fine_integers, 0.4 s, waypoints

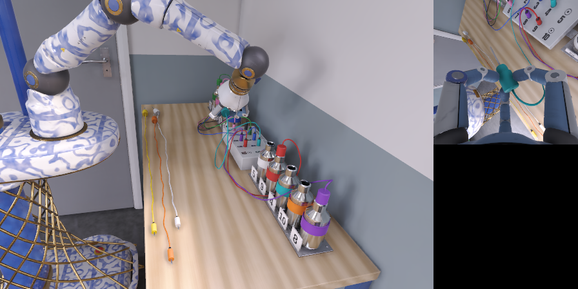R 562 -94 243, -5 66 -75, 5 -75 -66, 26, tips 0 -21 132, 20 10 132, -18 9 131. Base. Camera 319 -874 559, 25 85 -47, 97 -25 6
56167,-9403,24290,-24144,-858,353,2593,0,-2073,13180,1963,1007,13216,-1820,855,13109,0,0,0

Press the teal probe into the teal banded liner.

59109,-14585,24853,-26369,-4911,-614,1184,0,-1551,12824,841,515,12600,-870,540,12636,0,6,0
